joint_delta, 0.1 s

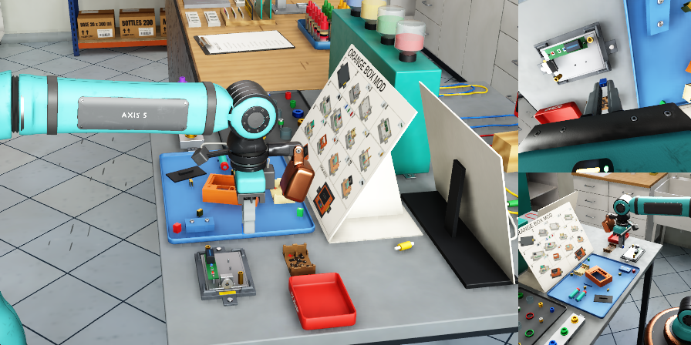R joints -9 -16 114 0 83 10, 483 68 74, 0 1 -100, 1 100 1, 11. Camera 354 -1066 756, 11 89 -45, 99 -12 1

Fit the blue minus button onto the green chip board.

R518480515499504690489
